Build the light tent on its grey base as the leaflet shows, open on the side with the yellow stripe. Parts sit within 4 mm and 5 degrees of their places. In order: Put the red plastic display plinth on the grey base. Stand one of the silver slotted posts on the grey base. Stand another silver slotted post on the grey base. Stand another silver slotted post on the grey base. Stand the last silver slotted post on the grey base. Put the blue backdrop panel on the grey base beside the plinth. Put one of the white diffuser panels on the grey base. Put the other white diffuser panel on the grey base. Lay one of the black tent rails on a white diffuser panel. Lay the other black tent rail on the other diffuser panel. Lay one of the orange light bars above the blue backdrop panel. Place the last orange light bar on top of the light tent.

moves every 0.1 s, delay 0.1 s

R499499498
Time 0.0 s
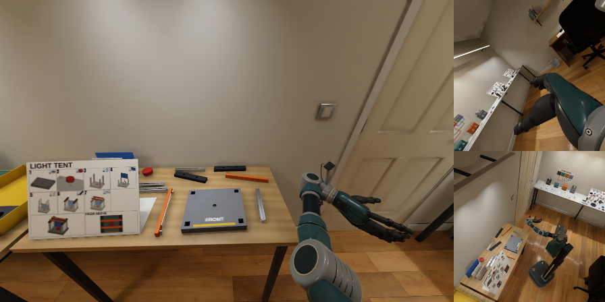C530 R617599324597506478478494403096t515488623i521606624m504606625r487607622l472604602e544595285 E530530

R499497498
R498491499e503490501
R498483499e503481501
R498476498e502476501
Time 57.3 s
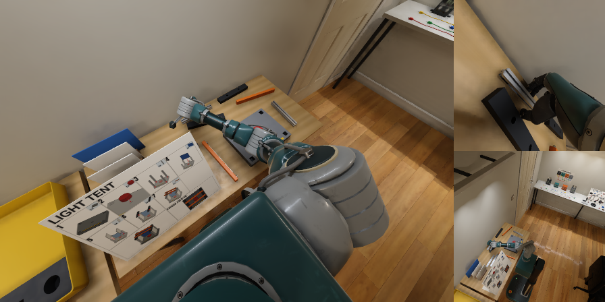C564 R456661386534591525442499582033t515522625i524571626m506571626r490540566l479539560e527616313 E465563

Rt500505500i500494500
Rt500505500i500499500
Rt500505500
Rt500505500
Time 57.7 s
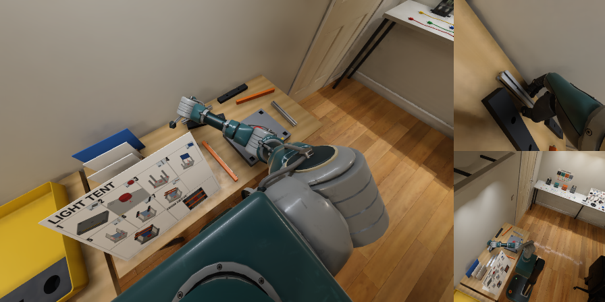C564 R456661386534591525442499582025t515528625i524566626m506570625r490540566l479539560e527616313 E465563

Rt500505500
Rt500505500
Rt500505500
Rt500502499i500498499
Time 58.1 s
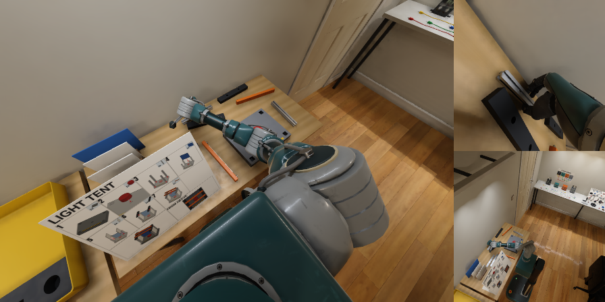C564 R456661386534591525442499582020t515533625i524567626m506570625r490540566l479539560e527616313 E465563

R500499499t500506497i499495499m500497499r500501499l500500499
Rt501512495i499492498m500494498r500500497l500500497
Rt501516494i499491498m500493498l501500497
Rt502514495r500500497
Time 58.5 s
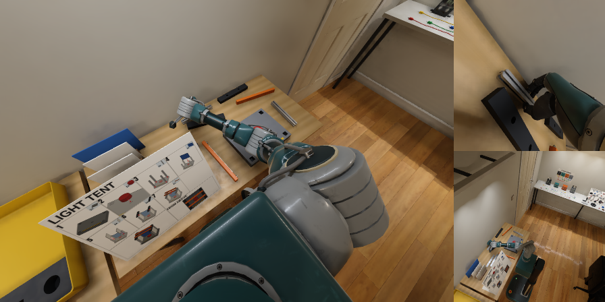C564 R456661386534591525442499582016t515536623i524566625m506568624r490540565l478539559e527616313 E465563

Rr500500497l501501498
Rt502513496r500500497l501500498
Rr500500497l500500498
Rr500500497l500500498
hold
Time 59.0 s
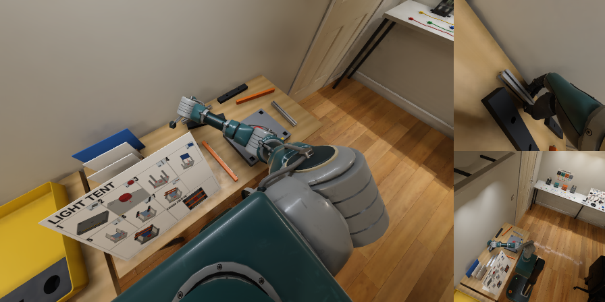C564 R456661386534591525442499582015t515537623i524566625m506568624r490540560l479540555e527616313 E465563

R500494499i498491497r500501498l500501498
R500484499
R501473498500500502500
R505464495498500504500i499491498r499501498l500501498
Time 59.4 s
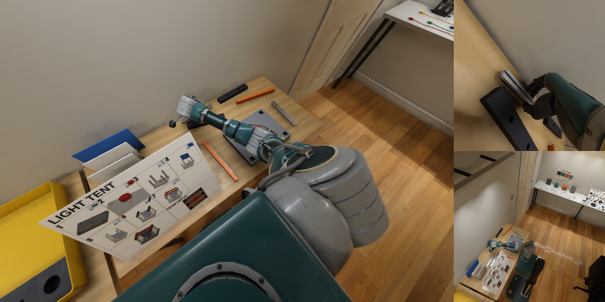C564 R456658386534591525442499582015t515537624i523566625m506568624r491541558l479541552e527616313 E465563

R511465492494500508500
R517475489491500512500e527496502
R521484487489501514500m499494498r500502499
R522487486489501515500
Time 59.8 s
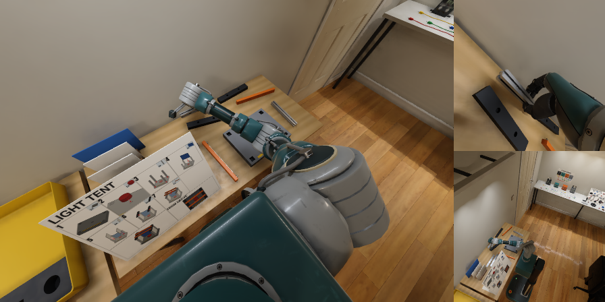C564 R460646383523596518442498582015t515537624i524566625m506568624r490541556l478542551e535614315 E465563

R521487486489501515500
R520488486489500515500
R520488487488500515500
R521488487488500515500
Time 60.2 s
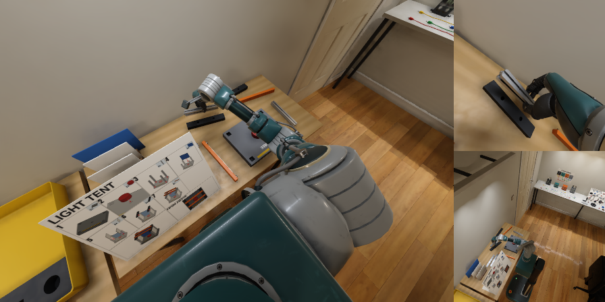C564 R468641377501600503443499582015t515536624i524566625m506567624r490543555l478542551e548614311 E465563

R521488486489501515500
R521488486489501515500
R521488486488500515500
R521488487488500515500
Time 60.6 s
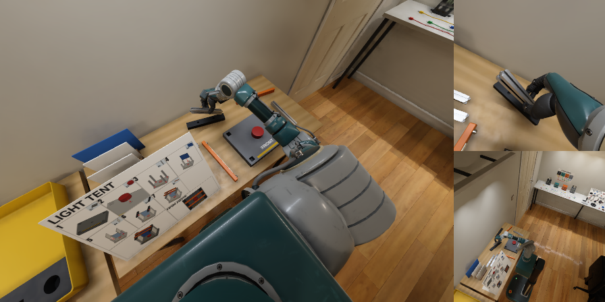C564 R476637371479597486444500583015t515536624i524566625m506567624r490543556l478542551e560614305 E465563

R521490486489501515500
R521490486489501515500
R521489486489500515500
R520489486489500515500
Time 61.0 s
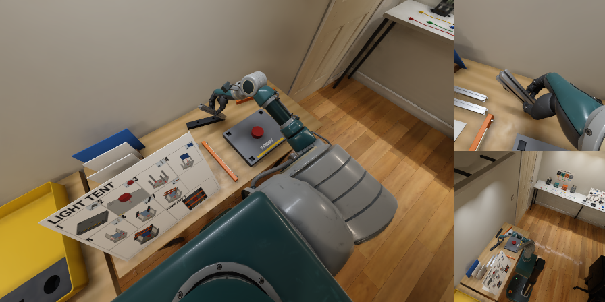C564 R483632366461588474445500583015t515536624i524566625m506567624r490543556l478542551e569614297 E465563

R520490486488500515500
R520491486488500515500
R520490486489500515500
R520490485489500515500
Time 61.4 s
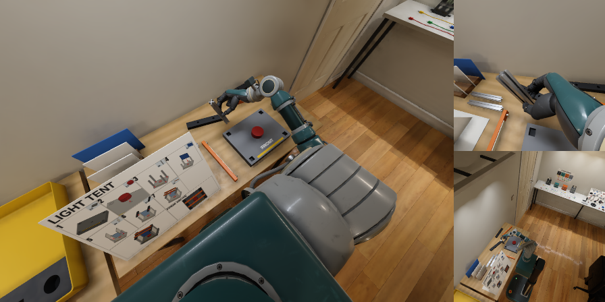C564 R492627359440569459445502583015t515536624i524566625m506567624r490543556l478542551e573615289 E465563

R519495486489500514500
R517504488490500513500
R512512491493500509500
R505518495497500504500
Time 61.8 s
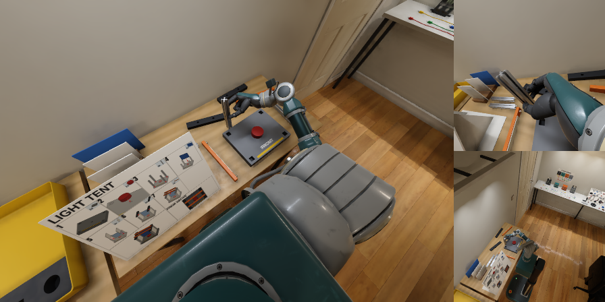C564 R499625354428549451445503583015t515536624i524566625m506567624r490543556l478542551e573618281 E465563

R501516498
R499508499t502512496
hold
hold
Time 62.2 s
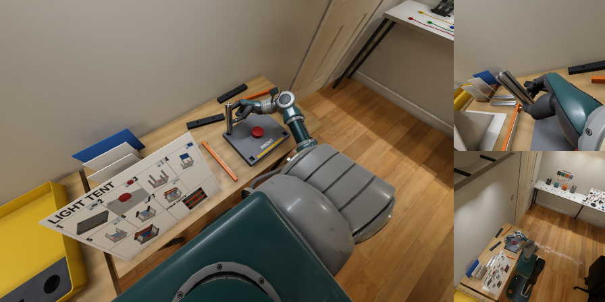C564 R501631353426544449445503583015t515536624i524566625m506567624r490543556l478542551e572620278 E465563

hold
R499501498499500501500
R499502499499500503500
R499503499499500504500
R499503499499500504500
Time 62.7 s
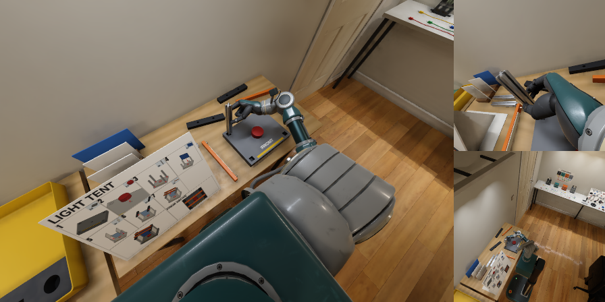C564 R500631353425543449445503583015t515536624i524566625m506567624r490543556l478542551e571621278 E465563

R499504498
R500504499
R500504499
R500504499
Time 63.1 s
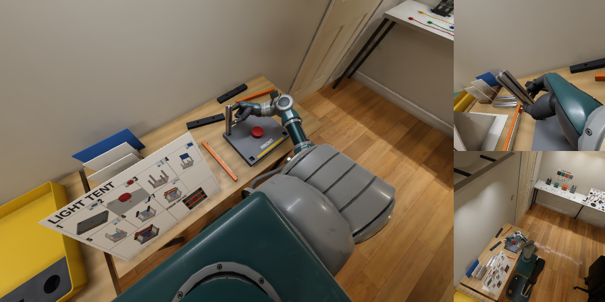C564 R500633352424539449445501583015t515536624i524566625m506567624r490543556l478542551e569622278 E465563

R500505498
R500505498
hold
hold
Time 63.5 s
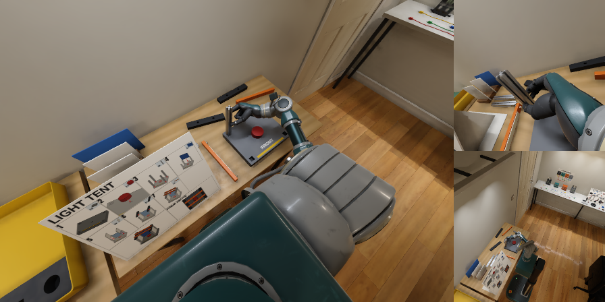C564 R500635352424540449445502583015t515536624i524566625m506567624r490543556l478542551e569622277 E465563

hold
R500504499
R500509499
R500512498
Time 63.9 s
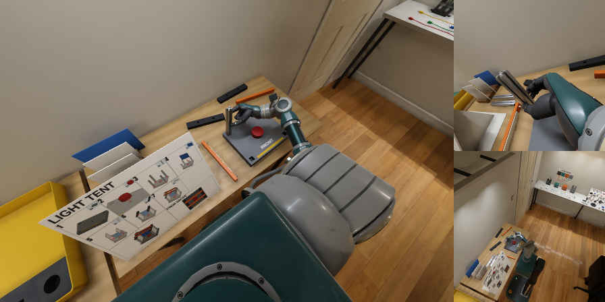C564 R500637353424540449445502583015t515536624i524566625m506567624r490543556l478542551e569622277 E465563

R500511498
hold
R500501499
hold
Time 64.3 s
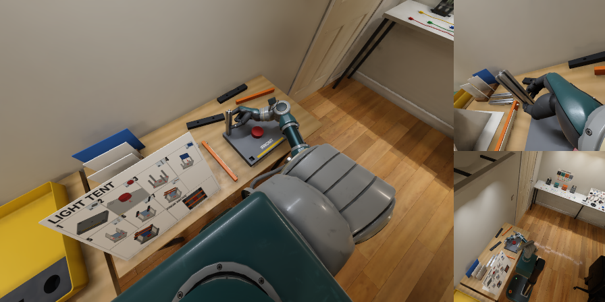C564 R500641352424539449445501583015t515536624i524566625m506567624r490543556l478542551e567623277 E465563

hold
Rt501506498i499495499m500497499
R500499499t499500500i499500500m500499500
Rt500499500i500501500m500501500
Rt500499500i500502500m500502500
Rt500498500i500502500m500503500
Rt500497500i500503500m500503500
Rt500487500i500508500m500508500r500498504l500499503
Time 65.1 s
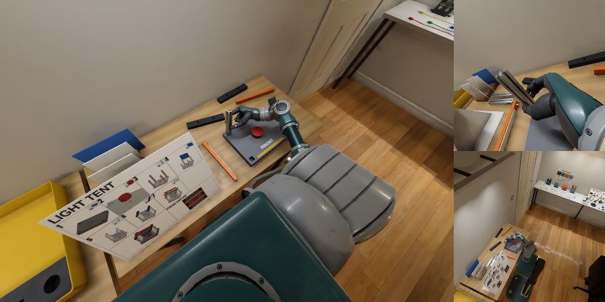C564 R500640352424540449445502583020t515534624i523568626m506569624r490543556l478542551e567623277 E465563

Rt500486501i500508500m500508501r500499503
Ri500504500m500505501r500498507l501498506
Rt500495500m500501501r500499504l500499503
Rm500498500
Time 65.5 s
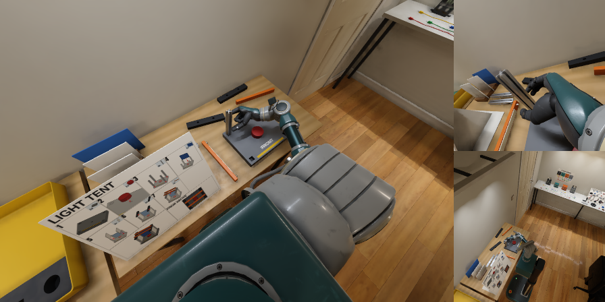C564 R500640352424540449445502583041t515521625i523576626m506578625r490541560l478540554e567623277 E465563

Rt500499500r500500502l500500502
hold
Rr500500502
Rr500500502l500500502
Rr500500502
Rl501500501e495503500
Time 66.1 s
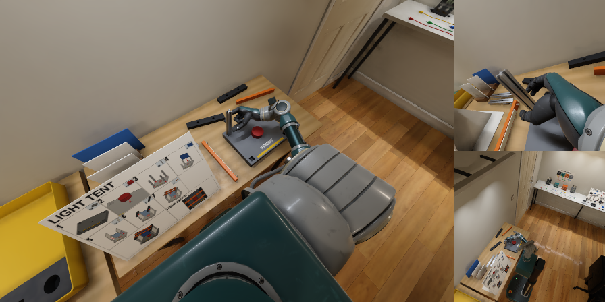C564 R500640352424540449445502583042t515519625i523575626m506576625r490541565l478540558e567623277 E465563

Re487507499
Re482509499
R504497502
R512493508
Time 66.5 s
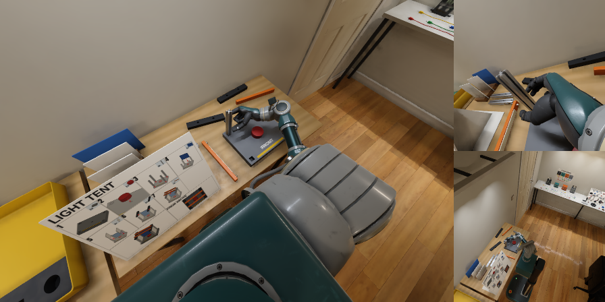C564 R500640353424539449445502583042t515519625i523575626m506576625r490541566l479540559e563626276 E465563

R522486514500500499500
R527480516
R524469511499500498500
R518457503499500496500
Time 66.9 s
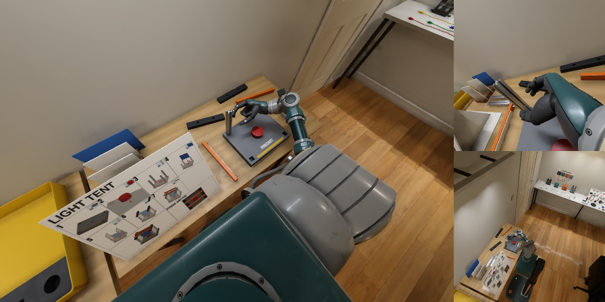C564 R508636358424540449445502583042t515519625i523575626m506576625r490541566l479540559e566623281 E465563

R514448496499500494500
R512446494499500494500
R511446494498500494500
R511446494498500495500
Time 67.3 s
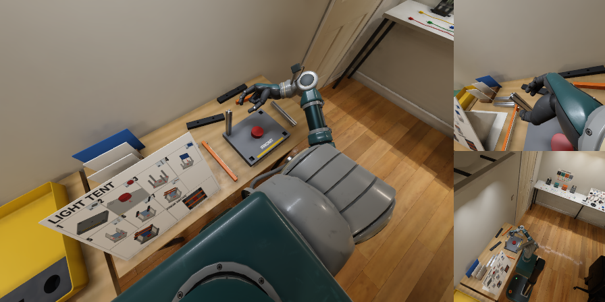C564 R516613358427545448446508584042t515519625i523575626m506576625r490541566l479540559e575616285 E465563

R511446494498499495500
R511446494498499494500
R508445495499499494500e519469520
R505445495499499494500
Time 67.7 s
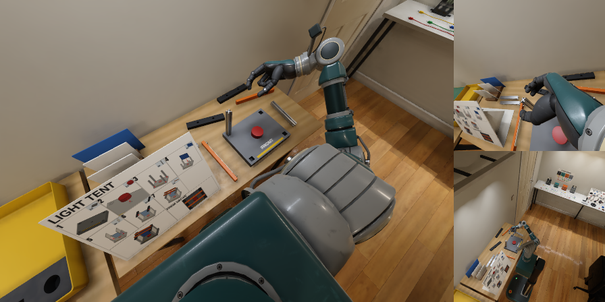C564 R521591356431549447446516583042t515519625i523575626m506576625r490541566l479540559e582606291 E465563

R496447495499496493500
R485450497499493493500
R469466500500490494500
R456486503501488495500e499458531
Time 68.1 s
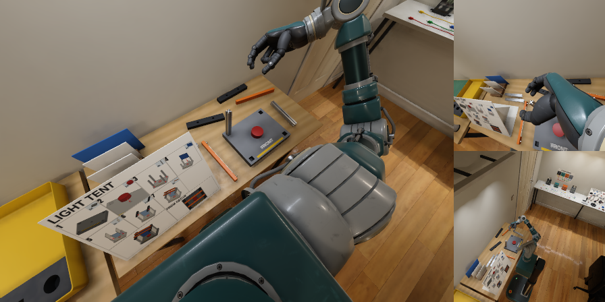C564 R519571355439555442444521580042t515519625i523575626m506576625r490541566l479540559e588590302 E465563

R451504504502487497500e494466527
R454515505502489498500e488478524
R456522505502490499500e479497523
R455526504502491500500
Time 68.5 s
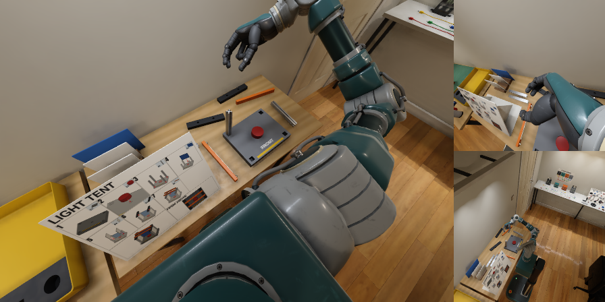C564 R500572357455559433431524568042t515519625i523575626m506576625r490541566l479540559e587574314 E465563

R452530503503491501500
R451532501504492500500
R453532498505493499500
R455533494506495499500
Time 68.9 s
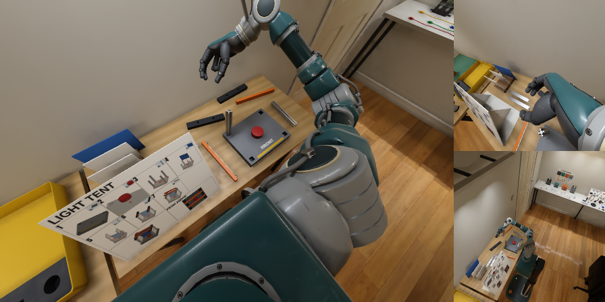C564 R481584358465562430422522559042t515519625i523575626m506576625r490541566l479540559e572582323 E465563

R457534492506496499500
R460535490507498498500
R462536487508501498500
R465538483509503498500
